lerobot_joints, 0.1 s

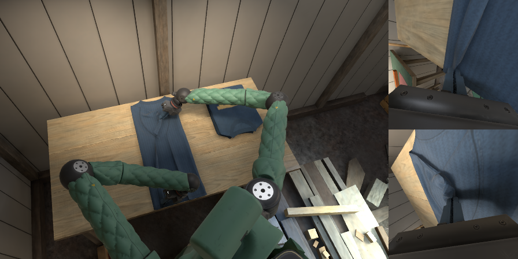R joints 78 66 -93 100 -72 43 -131, 810 -365 35, 30 57 -77, -36 -68 -64, 3. L joints 99 0 -120 129 85 -101 101, 427 -34 28, 30 57 -77, -36 -68 -64, 4. Torso joints 625. Base. Camera 65 222 1430, 34 -41 -85, -71 -70 5
{"right_j1.pos": 77.7, "right_j2.pos": 66.2, "right_j3.pos": -92.6, "right_j4.pos": 99.5, "right_j5.pos": -72.3, "right_j6.pos": 43.5, "right_j7.pos": -130.9, "right_grip.pos": 3, "left_j1.pos": 98.8, "left_j2.pos": -0.3, "left_j3.pos": -120.0, "left_j4.pos": 128.9, "left_j5.pos": 84.9, "left_j6.pos": -100.6, "left_j7.pos": 101.0, "left_grip.pos": 3, "t1.pos": 625.1, "forward.pos": 0.0, "left.pos": 0.0, "turn_left.pos": 0.0}

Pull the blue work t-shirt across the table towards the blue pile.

{"right_j1.pos": 77.6, "right_j2.pos": 66.3, "right_j3.pos": -92.5, "right_j4.pos": 99.5, "right_j5.pos": -72.0, "right_j6.pos": 43.6, "right_j7.pos": -131.2, "right_grip.pos": 15, "left_j1.pos": 98.8, "left_j2.pos": -0.5, "left_j3.pos": -119.9, "left_j4.pos": 128.7, "left_j5.pos": 85.0, "left_j6.pos": -100.7, "left_j7.pos": 101.0, "left_grip.pos": 14, "t1.pos": 625.1, "forward.pos": 0.0, "left.pos": 0.0, "turn_left.pos": 0.0}
